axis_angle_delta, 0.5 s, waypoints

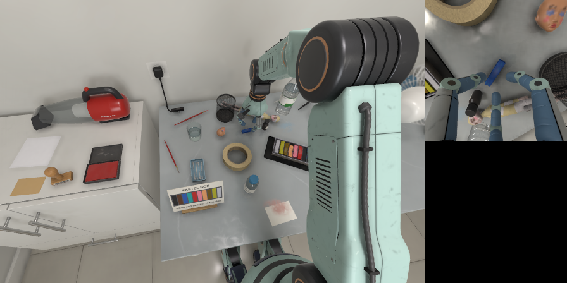R 514 -49 34, -4 0 -100, 99 12 -4, 41, tips 0 -29 146, 25 14 147, -25 14 146. Base. Head -10 56. Camera 53 198 635, 55 -10 -83, -17 -98 0

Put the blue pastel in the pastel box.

position: -0.2 0.0 -2.0; rotation: 0.01 0.76 -0.65 0.1; gripper: 4.2; thumb: 0.0 0.0 0.0; index: 0.0 0.0 0.0; middle: 0.0 0.0 0.0
base: 0.0 0.0 0.0
